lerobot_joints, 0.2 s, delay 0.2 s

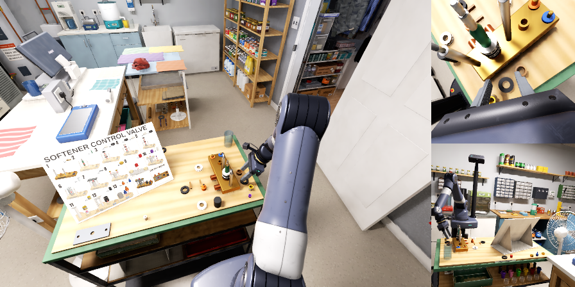R joints 30 51 86 35 54 56, 505 -133 70, 15 45 -88, 94 -34 -1, 52. Torso joints 578. Base. Camera 22 131 759, 71 -19 -68, -25 -97 0
{"j1.pos": 29.6, "j2.pos": 51.2, "j3.pos": 86.0, "j4.pos": 35.2, "j5.pos": 54.0, "j6.pos": 56.4, "grip.pos": 47, "t1.pos": 577.8, "forward.pos": 0.0, "left.pos": 0.0, "turn_left.pos": 0.0}

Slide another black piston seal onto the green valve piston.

{"j1.pos": 30.9, "j2.pos": 52.0, "j3.pos": 88.8, "j4.pos": 38.3, "j5.pos": 48.6, "j6.pos": 57.3, "grip.pos": 47, "t1.pos": 577.8, "forward.pos": 0.0, "left.pos": 0.1, "turn_left.pos": 0.0}
